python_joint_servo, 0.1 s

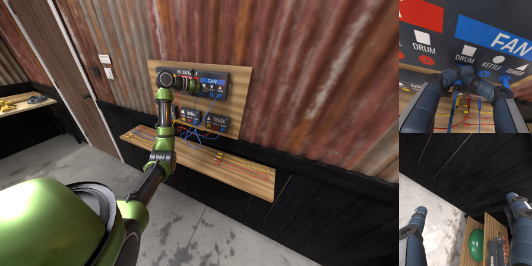R joints 6 -40 132 18 -63 27, 381 -244 738, 85 -24 -47, 23 -63 74, 126, tips 0 -75 146, 12 74 147, -12 74 147. L joints 25 62 93 66 -94 95, 758 354 1286, 87 -9 -48, 2 -98 21, 0, tips 0 1 139, 12 4 141, -12 -14 147. Torso joints 491. Base. Head 27 34. Camera 107 42 1515, 73 38 -56, 46 -89 0
right.servo_j([0.108, -0.704, 2.304, 0.310, -1.100, 0.476])
right.gripper.move(0.126)
right.move_thumb(0.000, -0.075, 0.146)
right.move_index(0.012, 0.074, 0.147)
right.move_middle(-0.012, 0.074, 0.147)
left.servo_j([0.428, 1.073, 1.615, 1.157, -1.637, 1.657])
left.gripper.move(0.000)
left.move_thumb(0.000, 0.001, 0.139)
left.move_index(0.012, 0.004, 0.141)
left.move_middle(-0.012, -0.014, 0.147)
torso.move(0.491)
base.move(0.000, 0.000, 0.000)
head.move(0.478, 0.600)

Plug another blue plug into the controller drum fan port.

right.servo_j([0.106, -0.701, 2.301, 0.309, -1.101, 0.478])
left.servo_j([0.425, 1.080, 1.589, 1.156, -1.625, 1.635])
left.move_thumb(0.000, -0.021, 0.124)
left.move_index(0.012, 0.019, 0.132)
left.move_middle(-0.012, 0.017, 0.130)
base.move(0.000, 0.000, 0.001)
